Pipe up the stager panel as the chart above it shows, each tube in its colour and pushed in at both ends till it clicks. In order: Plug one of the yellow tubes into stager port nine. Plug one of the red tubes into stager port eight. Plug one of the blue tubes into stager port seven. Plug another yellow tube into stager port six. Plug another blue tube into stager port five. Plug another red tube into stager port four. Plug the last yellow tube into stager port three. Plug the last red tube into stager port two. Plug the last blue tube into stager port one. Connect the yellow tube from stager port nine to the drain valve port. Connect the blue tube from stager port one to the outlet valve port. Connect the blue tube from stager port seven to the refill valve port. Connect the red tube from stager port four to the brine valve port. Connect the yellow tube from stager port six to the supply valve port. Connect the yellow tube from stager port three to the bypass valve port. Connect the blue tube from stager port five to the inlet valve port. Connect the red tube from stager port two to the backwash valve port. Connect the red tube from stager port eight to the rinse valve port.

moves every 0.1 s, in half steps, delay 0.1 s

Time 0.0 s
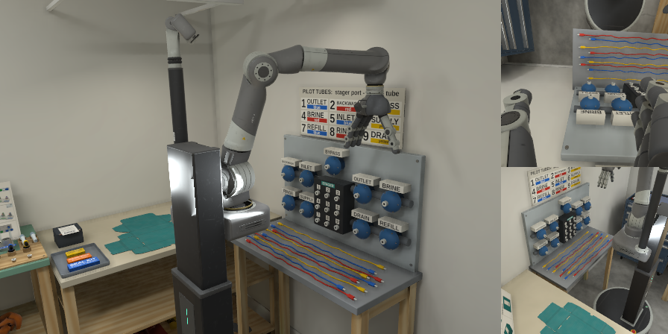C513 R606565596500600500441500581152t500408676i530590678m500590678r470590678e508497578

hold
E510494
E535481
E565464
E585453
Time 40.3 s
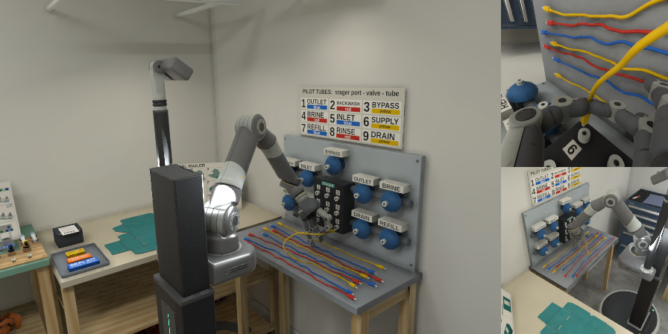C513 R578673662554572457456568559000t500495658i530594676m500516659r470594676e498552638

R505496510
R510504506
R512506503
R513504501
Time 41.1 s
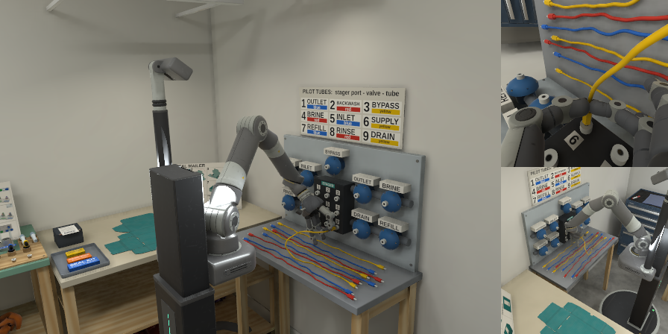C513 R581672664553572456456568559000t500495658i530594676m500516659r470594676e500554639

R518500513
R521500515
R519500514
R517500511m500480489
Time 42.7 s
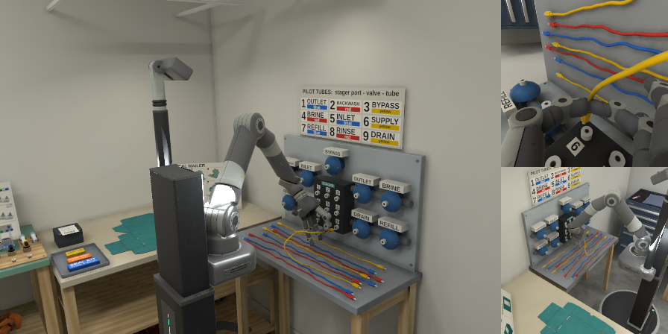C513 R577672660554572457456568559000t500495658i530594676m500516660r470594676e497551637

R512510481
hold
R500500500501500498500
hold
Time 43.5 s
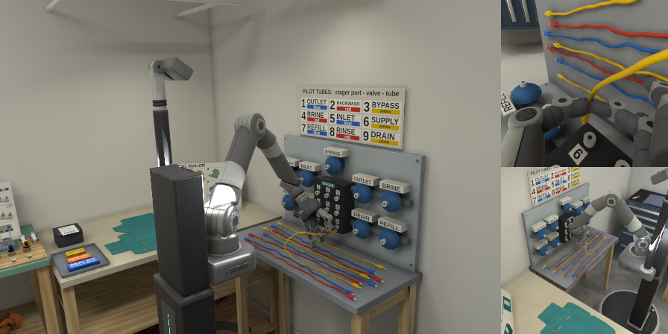C513 R578673661555572457457568559000t500495658i530594676m500516660r470594676e497552638

R497494524
R504500512
R510504506
R515506502
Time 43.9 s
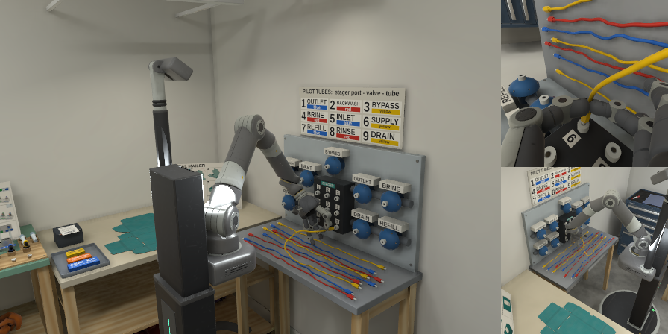C513 R578672664555572457457569559000t500495658i530594676m500516660r470594676e497553639

R515506502
R514502504
R514496504
R514492504
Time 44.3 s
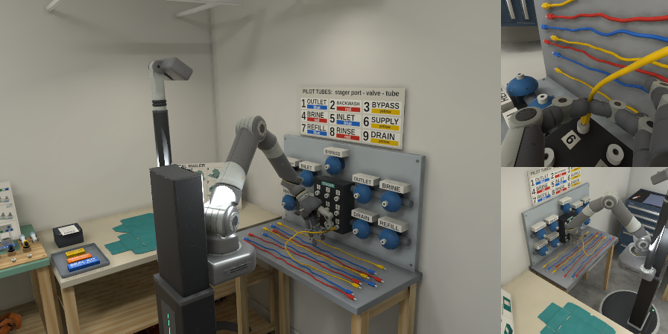C513 R580673664555572456457569559000t500495658i530594676m500516660r470594676e499554640

R514490504
R513494506
R512498507
R517500511
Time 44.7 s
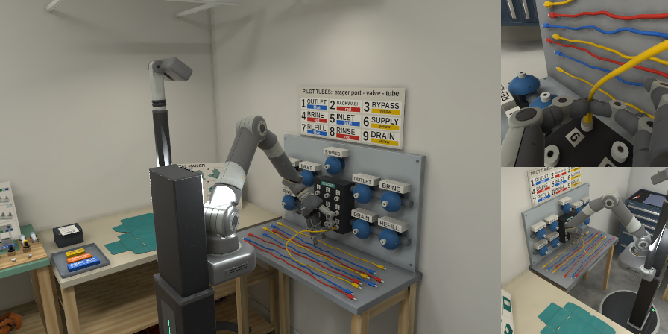C513 R581672664554572456457569559000t500495658i530594676m500516660r470594676e499554639

R521500515
R521500515
R519500514
R519500514
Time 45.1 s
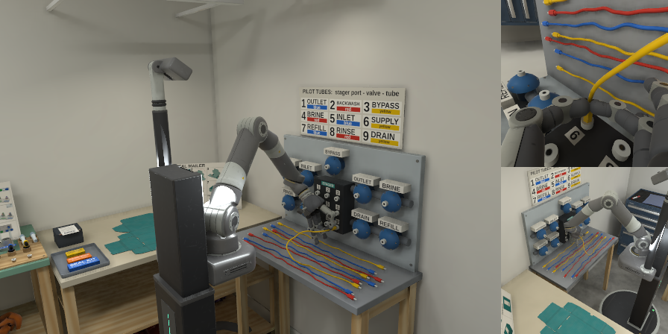C513 R583672665554572456457569559000t500495658i530594676m500516660r470594676e500555640

hold
hold
R506498506t500510493i500503499m500481490r500503499
R497496498t500500496i500513493m500489494r500513493
R498496499t500489499i500522487m500498499r500519489
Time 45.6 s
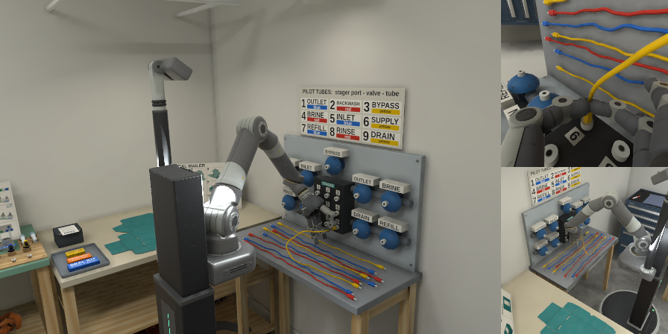C513 R582672665555572457457569559000t500495658i530596676m500517660r470596676e500555640

Rt500485500m500502500r500522486
Rt500485501i500516489r500520486
R501500498t500491501i500510492m500504501
Ri500508494m500501500
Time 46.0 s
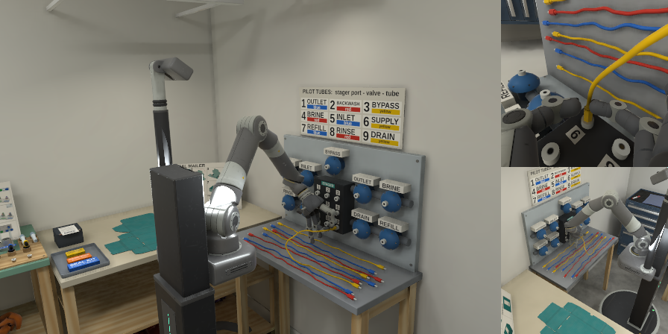C513 R582672665555572457457569559013t500481658i530618662m500517660r470620660e499554639

Ri500506496
R497498501
R481484507
R465466511
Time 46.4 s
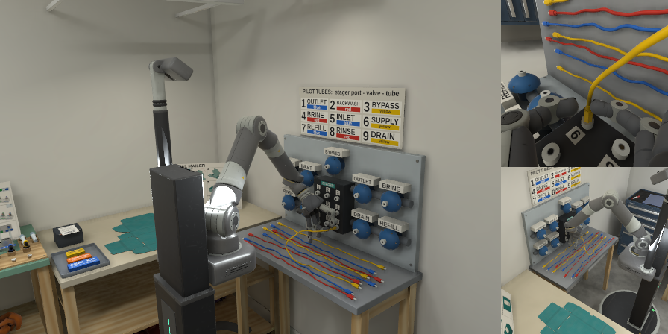C513 R581671665555572457457569559016t500479658i530624657m500518660r470624657e499554639

R462458505502504504500
R468460494506508506500
R483464475511516509500
R493466458516522512500
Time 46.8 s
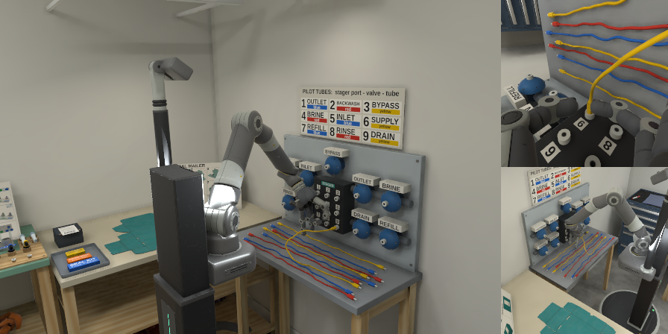C513 R574663665551575457458565563016t500479658i530623658m500518660r470624657e495548634

R501472444518524513500
R506478438519526514500
R508484434520528513500
R511488434521528511500
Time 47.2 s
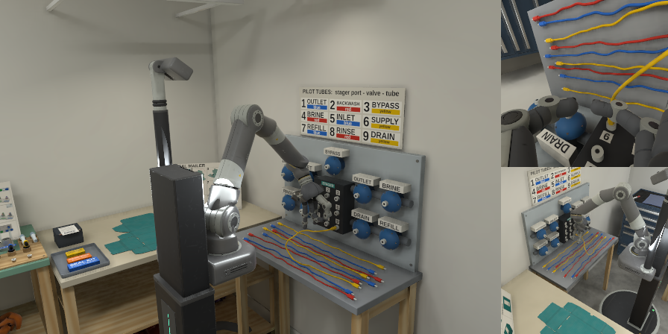C513 R574657651533586462467549581016t500479658i530623658m500518660r470624657e496540619

R510496431520528510500
R511500429521526508500
R513506430522528506500
R514512431520528505500
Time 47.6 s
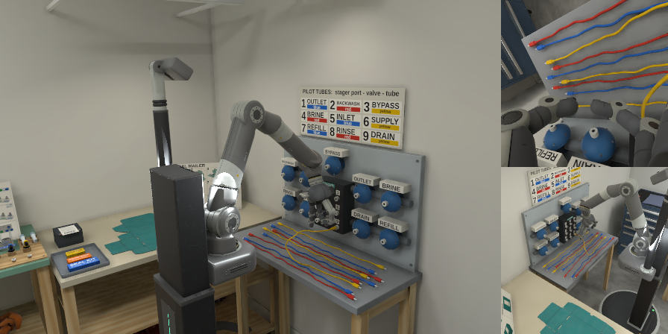C513 R576657635521593471483533593016t500479658i530623658m500518660r470624657e496536608

R517520431521528504500
R519524432520528503500
R524530435521528501500
R527540441519528500500
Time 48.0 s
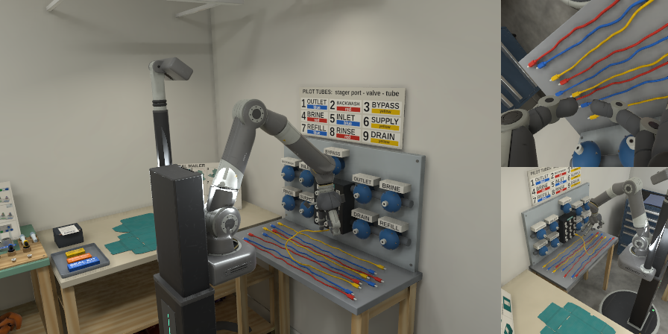C513 R580663621513597482504517598016t500479658i530623658m500518660r470624657e499535601

R532544449518530497500
R538548458519530495500
R543548472519528495500
R546544486518526494500
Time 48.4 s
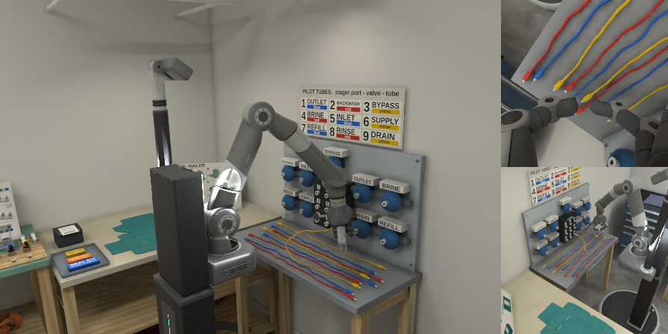C513 R587672612512599492525505597016t500479658i530623658m500518660r470624657e506537600

R542534497513520494500
R532522506510514495500
R516510505
hold
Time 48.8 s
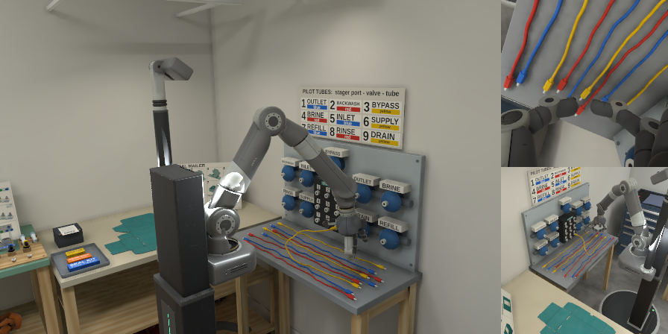C513 R595679612515599499538495592016t500479658i530623658m500518660r470624657e515542600

R499498502
hold
hold
hold
R500506496500508500500
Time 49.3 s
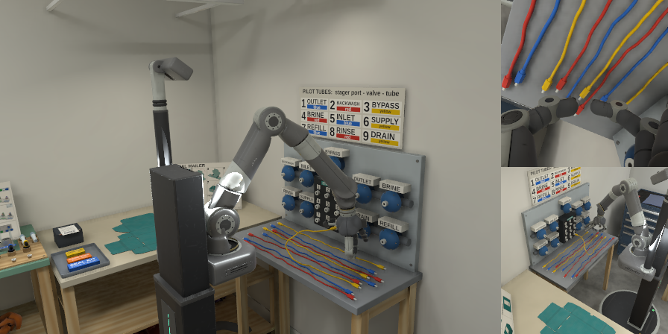C513 R596679612515599499538495592016t500479658i530623658m500518660r470624657e515542599

R499512490501518503500
R501520484502526504500
R501524479502530504500
R499526478502532504500
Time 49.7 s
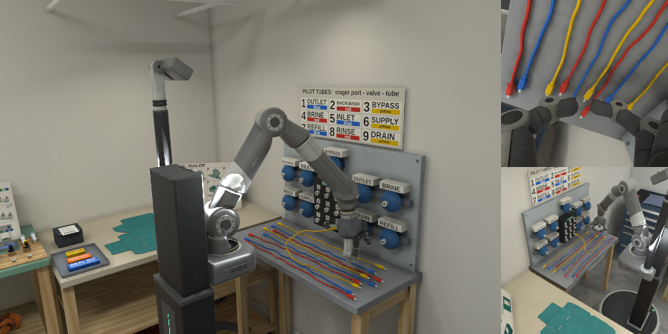C513 R596682609513599498552495585016t500479658i530623658m500518660r470624657e518544601

R498526480502532504500
R499522478504532505500
R499520478504532505500
R498520480503532502500
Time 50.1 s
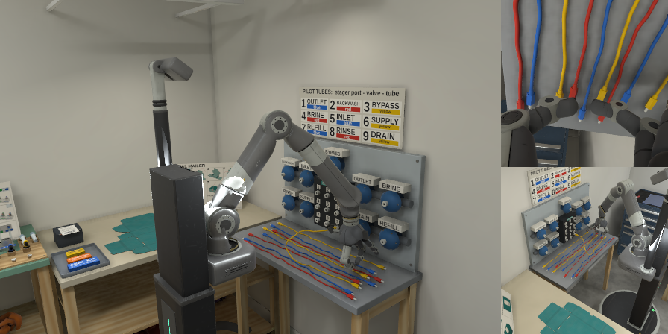C513 R595688604509600498572495570016t500479658i530623658m500518660r470624657e522547602

R499522483503528502500
R500528486503522502500
R500534488503516502500
R500536496502510501500
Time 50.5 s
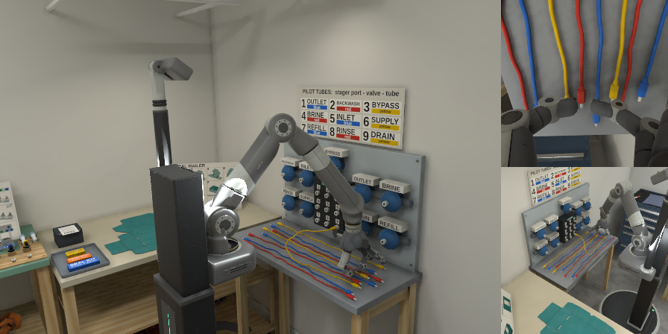C513 R595693601507600499584495554016t500479658i530623658m500518660r470624657e527550602

R502532501
R516518512
R530504521
R522500518t500501500
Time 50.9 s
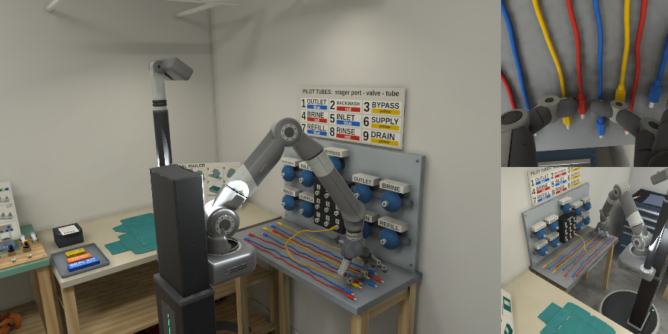C513 R598699602506600499586495551016t500479658i530623658m500518660r470624657e531554604

R508500510
R491502511
R476506516
R475508522
